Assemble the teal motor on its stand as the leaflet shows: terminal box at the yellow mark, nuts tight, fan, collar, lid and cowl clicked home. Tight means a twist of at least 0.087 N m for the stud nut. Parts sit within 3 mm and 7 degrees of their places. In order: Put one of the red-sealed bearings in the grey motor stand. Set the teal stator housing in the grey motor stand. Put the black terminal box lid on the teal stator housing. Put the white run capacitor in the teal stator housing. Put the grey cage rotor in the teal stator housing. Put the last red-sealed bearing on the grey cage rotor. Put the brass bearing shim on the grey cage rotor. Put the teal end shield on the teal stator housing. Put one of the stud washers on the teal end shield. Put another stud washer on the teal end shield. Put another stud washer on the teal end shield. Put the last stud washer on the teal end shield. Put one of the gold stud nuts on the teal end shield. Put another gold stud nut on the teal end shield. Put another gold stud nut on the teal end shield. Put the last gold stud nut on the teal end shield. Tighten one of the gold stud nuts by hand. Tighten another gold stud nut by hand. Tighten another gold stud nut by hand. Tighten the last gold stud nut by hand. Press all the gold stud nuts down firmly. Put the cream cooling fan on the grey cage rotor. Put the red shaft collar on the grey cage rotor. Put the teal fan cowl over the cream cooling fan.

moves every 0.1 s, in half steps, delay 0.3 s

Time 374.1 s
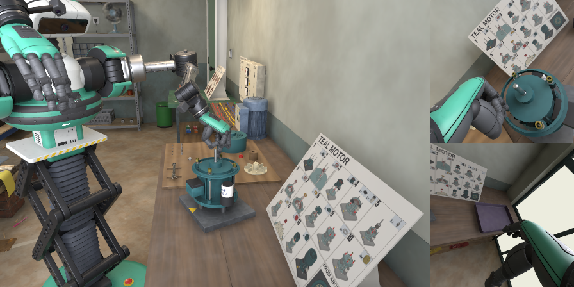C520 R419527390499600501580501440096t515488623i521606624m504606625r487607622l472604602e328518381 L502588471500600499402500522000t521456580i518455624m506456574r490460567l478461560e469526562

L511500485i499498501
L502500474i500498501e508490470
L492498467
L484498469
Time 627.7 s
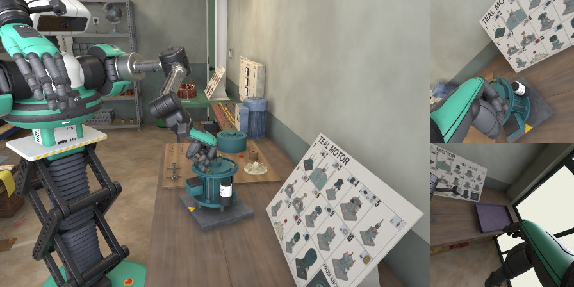C520 R419527391499600500580501440096t515488623i521606624m504606625r487607622l472604602e327517381 L490587443495599513407500462000t521456580i518457623m506456574r490460567l478461560e464521509

L498482504i500498501
L498478504
L500482502
L500488498
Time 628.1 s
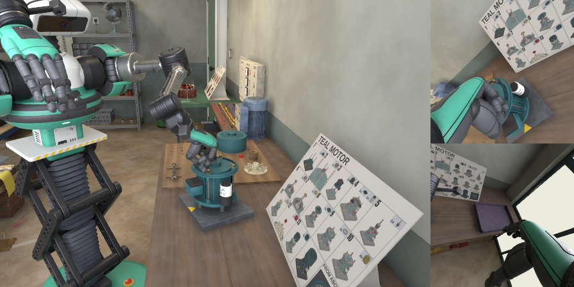C520 R419528389499600501580501440096t515488623i521606624m504606625r487607622l472604602e327517381 L491587441495599514408500461000t521456580i517454624m506456574r490460567l478461560e464521508

L500496498
hold
hold
L487504511504498502500
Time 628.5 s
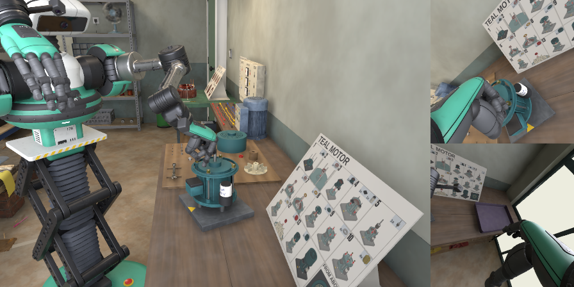C520 R419527390499600500580501440096t515488623i521606624m504606625r487607622l472604602e327517381 L490583442495599514408501461000t521456580i518452625m506456574r490460567l478461560e464519509

L479510519508496505500
L485516513
L496518504
L498512500
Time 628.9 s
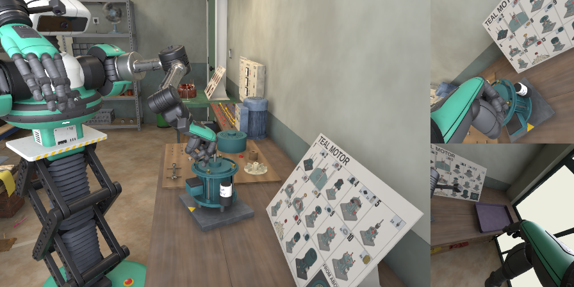C520 R419527390499600501580501440096t515488623i521606624m504606625r487607622l472604602e327517381 L489583442494599515408500461000t521456580i518452625m506456574r490460567l478461560e464520509

hold
L500500500
hold
L502500498
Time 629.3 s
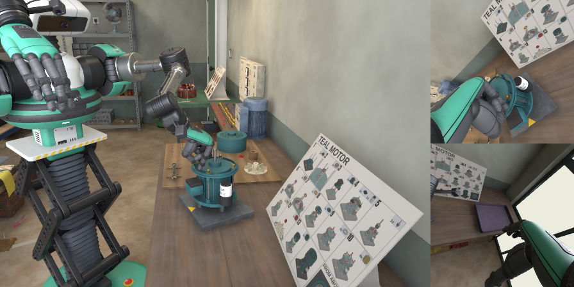C520 R419527390499600501580501440096t515488623i521606624m504606625r487607622l472604602e327517381 L487587444492598517408500460000t521456580i518452625m506456574r490460567l478461560e464521509

L515504485
L530508474e486506471
L537510484
L538506507
L516504529
L493500540500500500500
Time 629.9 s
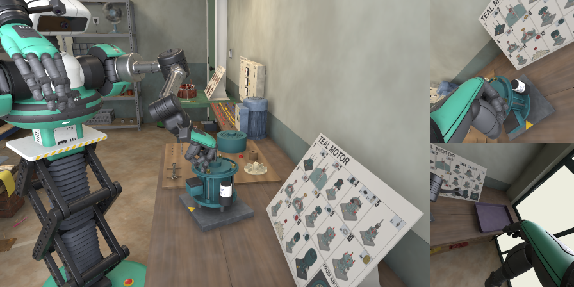C520 R419527390499600500580501440096t515488623i521606624m504606625r487607622l472604602e327517381 L490588441492598517408500460000t521456580i518452625m506456574r490460567l478461560e463522506

L488500531
hold
Li499498501
Li499497501
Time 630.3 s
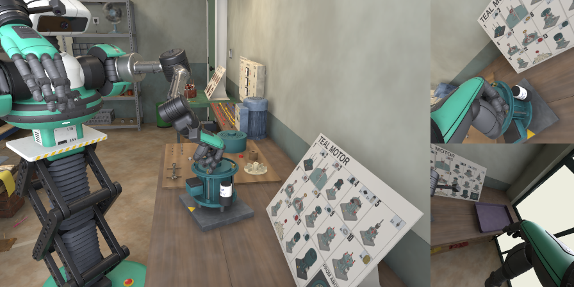C520 R419528389499600501580501440096t515488623i521606624m504606625r487607622l472604602e327517381 L495589443493598516408500460000t521456580i518453624m506456574r490460567l478461560e465522509

Li498497501
Li498497501
hold
L484500527i498496501
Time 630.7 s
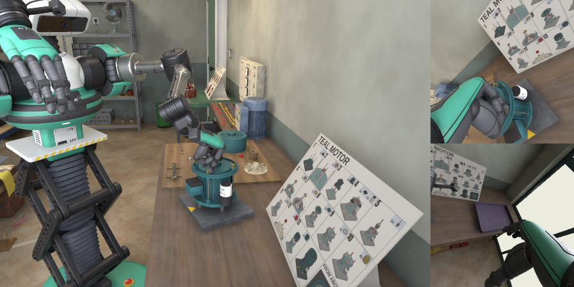C520 R420528388499600501580501440096t515488623i521606624m504606625r487607622l472604602e327517381 L495589443493598516408500460000t521456580i518454624m506456574r490460567l478461560e465522510

L478500523i497495501
L473500520
L472500522i497496501
Li497496501
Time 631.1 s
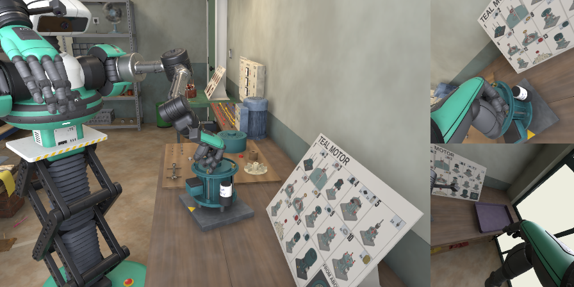C520 R420528388499600501580501440096t515488623i521606624m504606625r487607622l472604602e327517381 L495589443493598516408500460000t521456580i518454624m506456574r490460567l478461560e465522510

L495492510498500500500
L495494512i498500500
Li499501500
Li499502499
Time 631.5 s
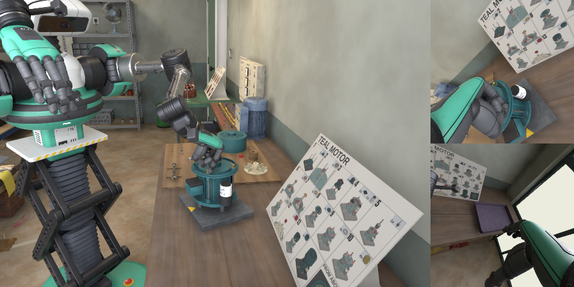C520 R420528388499600501580502440096t515488623i521606624m504606625r487607622l472604602e327517381 L494589442493599516408500460000t521456580i517449625m506456574r490460567l478461560e465522509

Li499503499
L498506500502500500500i499502499
L498500498
L496492498
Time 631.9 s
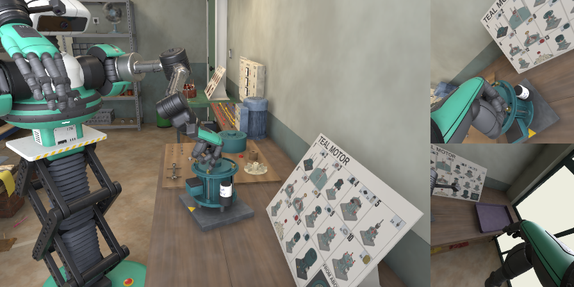C520 R419527390499600500580501440096t515488623i521606624m504606625r487607622l472604602e327517381 L494587444494599514408500460000t521456580i517450625m506456574r490460567l478461560e465522510

L496484500
L498480500
L500486500i499498501
Li500498501
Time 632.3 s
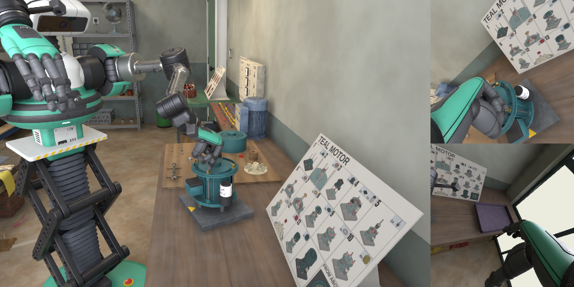C520 R419527389499600501580501440096t515488623i521606624m504606625r487607622l472604602e327517381 L494587444494599515408500460000t521456580i517454624m506456574r490460567l478461560e465522510

hold
hold
L478502505502500502500
L459506507504500502500
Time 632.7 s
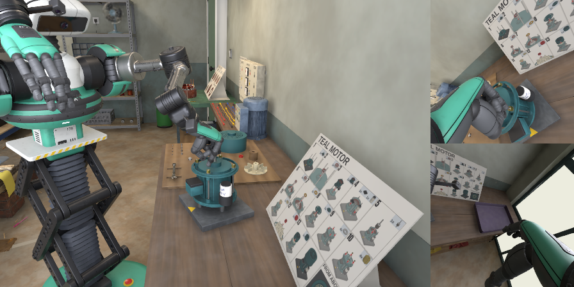C520 R419527390499600501580501440096t515488623i521606624m504606625r487607622l472604602e327517381 L494584444494599515408500460000t521456580i517453624m506456574r490460567l478461560e465520510

L470512506504500502500
L490516501
L500512500
hold
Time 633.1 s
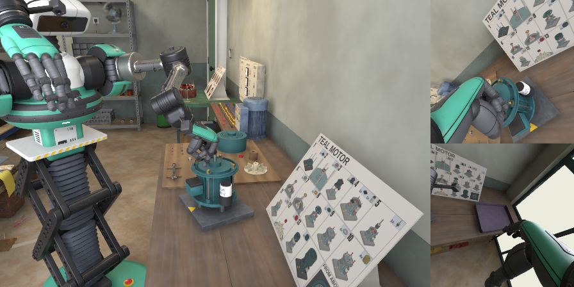C520 R419527390499600501580501440096t515488623i521606624m504606625r487607622l472604602e327517381 L490584444493598517408500460000t521456580i517452625m506456574r490460567l478461560e465521510

hold
hold
hold
hold
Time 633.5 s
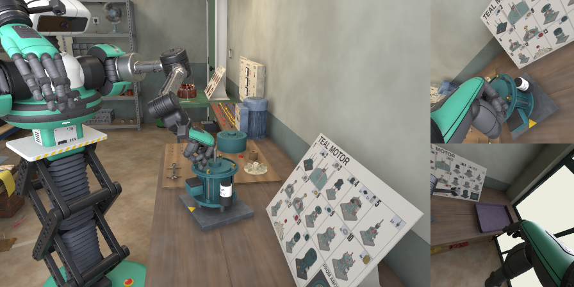C520 R419527389499600501580501440096t515488623i521606624m504606625r487607622l472604602e327517381 L488587444492598517408500460000t521456580i517452625m506456574r490460567l478461560e465522510

L507504478
L517508461
L526510476
L532508504500498498500e498496500
L516504529e512492527
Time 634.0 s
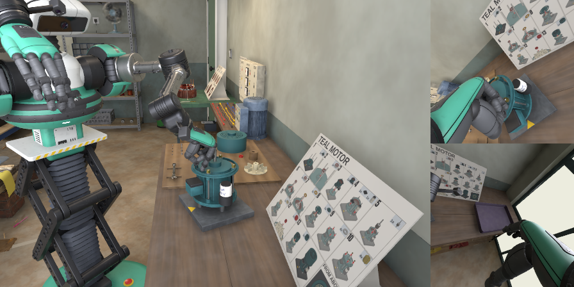C520 R419527390499600500580501440096t515488623i521606624m504606625r487607622l472604602e327517381 L489587442492598517408500460000t521456580i517452625m506456574r490460567l478461560e464522508

L493498540e519492541
L488500533e514494529
hold
L486500525504500502500
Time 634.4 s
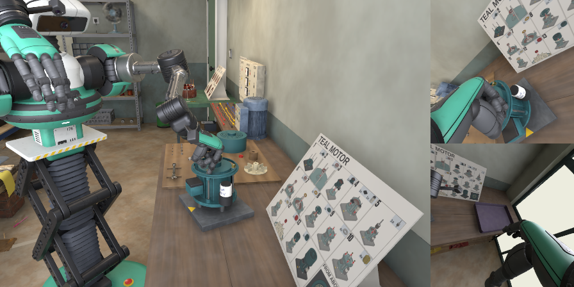C520 R419528389499600501580501440096t515488623i521606624m504606625r487607622l472604602e327517381 L494589442493598516409500460000t521456580i518453624m506456574r490460567l478461560e463523506

Li498498501
hold
L488502527
hold
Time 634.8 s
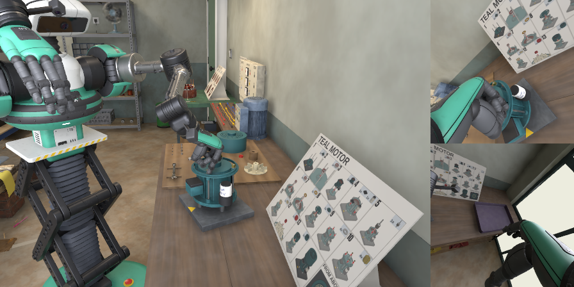C520 R420528388499600501580501440096t515488623i521606624m504606625r487607622l472604602e327517381 L494589442494599516408500460000t521456580i519453625m506456574r490460567l478461560e465522509

Li498499500
L478500525
L472500522
L474500524i497499500
Li497500500
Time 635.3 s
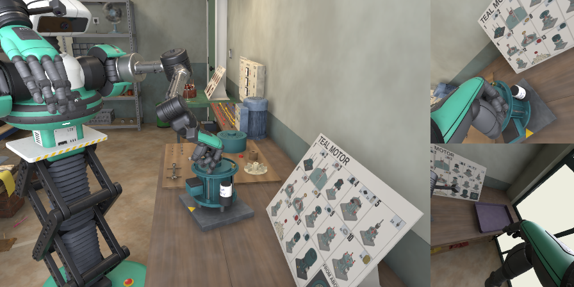C520 R420528388499600501580501440096t515488623i521606624m504606625r487607622l472604602e327517381 L494589442494599515408500460000t521456580i518453624m506456574r490460567l478461560e465522509

L480502529
Li497502499
Li498504498
L482502529i498505498
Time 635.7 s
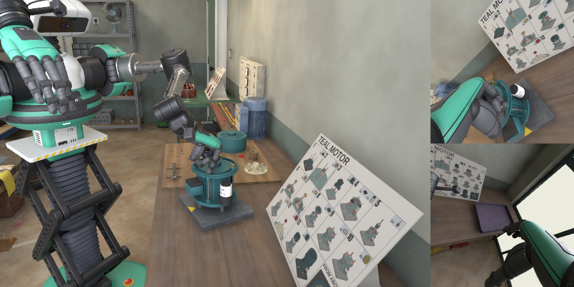C520 R420528388499600501580502440096t515488623i521606624m504606625r487607622l472604602e327517381 L493588441494599515408500461000t521456580i518447626m506456574r490460567l478461560e464522509

L474502526i498506498
L466500524i498507498
L460500521
L459498519
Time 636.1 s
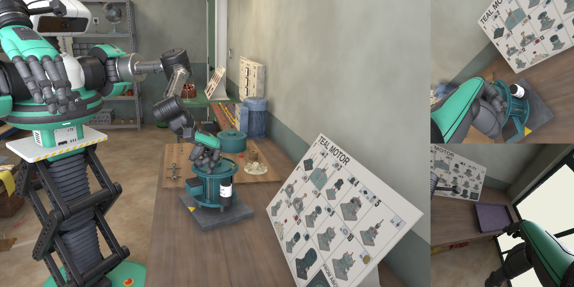C520 R420528388499600501580502440096t515488623i521606624m504606625r487607622l472604602e327517381 L493588441494599515408501461000t521456580i517447626m506456574r490460567l478461560e464522509

L493492512498500500500i499513496
Li500517495
Li501516495
L492496505i500507497
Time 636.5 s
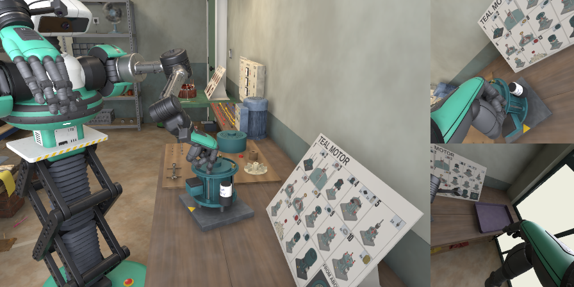C520 R421528388499600501580502440096t515488623i521606624m504606625r487607622l472604602e327517381 L490588440495599515408501461000t521456580i516439628m506456574r490460567l478461560e464522508

L500500496502498500500i499499500
Li499496502
L502496498
L500484502
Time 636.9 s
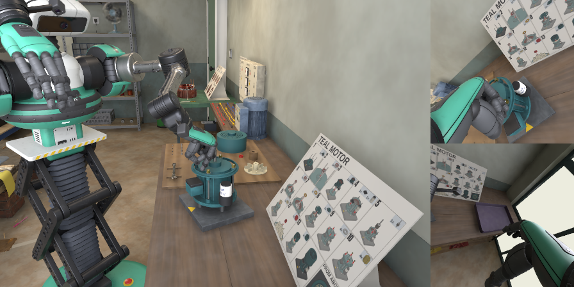C520 R418527391500600500580500440096t515488623i521606624m504606625r487607622l472604602e327517381 L490587443495599514408501461000t521456580i518457623m506456574r490460567l478461560e464522509

L498478502
L498480502
L500488500
hold
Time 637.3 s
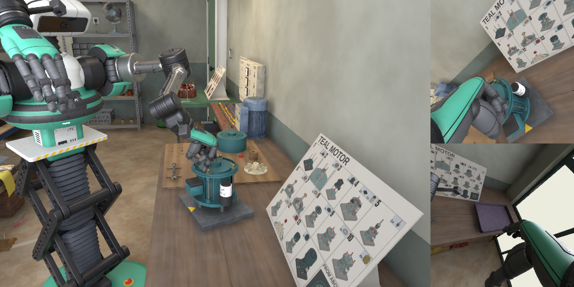C520 R419527389499600501580501440096t515488623i521606624m504606625r487607622l472604602e327517381 L491586441495599514408501461000t521456580i517452624m506456574r490460567l478461560e464521508

hold
hold
L487504509504498502500
L477510517506498504500
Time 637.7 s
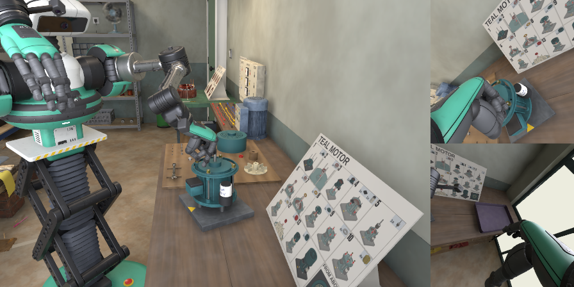C520 R419527389499600501580501440096t515488623i521606624m504606625r487607622l472604602e327517381 L490583441495599514408501461000t521456580i517452624m506456574r490460567l478461560e464520509

L483516513
L494518506502500502500
L500512502
hold
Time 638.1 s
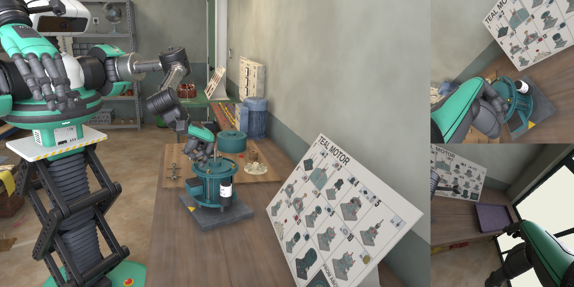C520 R419527390499600501580501440096t515488623i521606624m504606625r487607622l472604602e327517381 L488584443493598517408500460000t521456580i517452624m506456574r490460567l478461560e464521509

hold
hold
L502484500500498500500
L512472501500496500500
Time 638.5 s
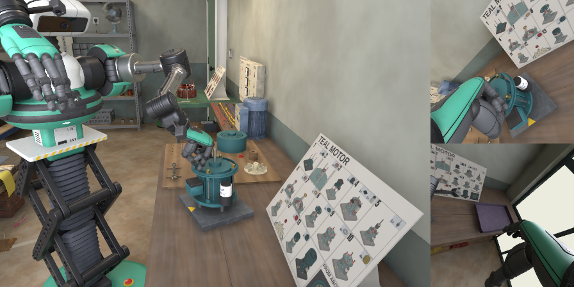C520 R419527389499600501580501440096t515488623i521606624m504606625r487607622l472604602e327517381 L487587444492598517408500460000t521456580i517452624m506456574r490460567l478461560e465522509

L540470505500492500500e496482496
L567476510500486500500e496490496
L585476514500482498500
L585484514502480498500
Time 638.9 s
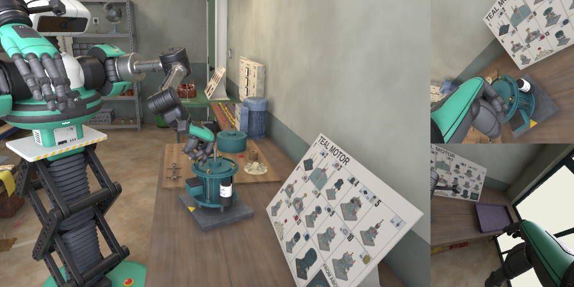C520 R419527390499600501580501440096t515488623i521606624m504606625r487607622l472604602e327517381 L489583444492598517409500458000t521456580i517452624m506456574r490460567l478461560e464521509

L565510510502486500500
L542538507500492500500
L520546503
L504536500
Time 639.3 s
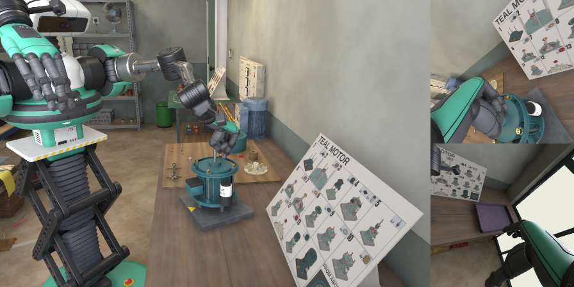C520 R419527390499600500580501440096t515488623i521606624m504606625r487607622l472604602e327517381 L507579447489598517416500446000t521456580i517452624m506456574r490460567l478461560e463521506

L500518500
L500506500
hold
hold
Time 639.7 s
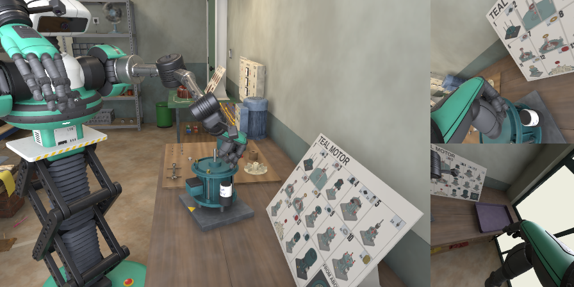C520 R419527390499600500580501440096t515488623i521606624m504606625r487607622l472604602e327517381 L510588447489598517417500445000t521456580i517452624m506456574r490460567l478461560e462526504

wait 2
L505500508500498498500
L511502517498498498500
L517502517
L517502513
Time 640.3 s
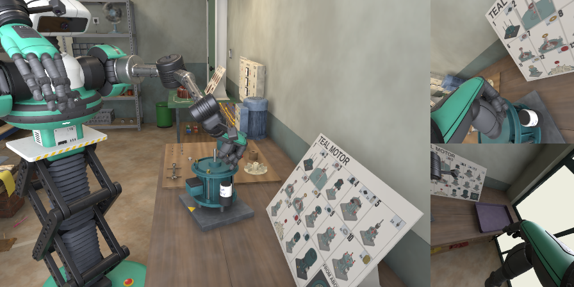C520 R419527390499600501580501440096t515488623i521606624m504606625r487607622l472604602e327517381 L510588448489598516417500445000t521456580i517452624m506456574r490460567l478461560e462527504

L510502507
L504500502
hold
hold
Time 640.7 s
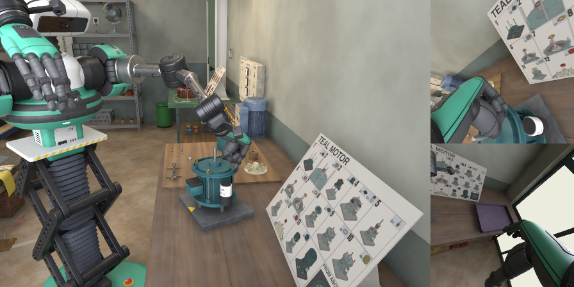C520 R419527390499600500580501440096t515488623i521606624m504606625r487607622l472604602e327517381 L514589451490598516417500444000t521456580i517452624m506456574r490460567l478461560e464527506

L487500517e511486523
L478500533
L480500533i500501500
hold
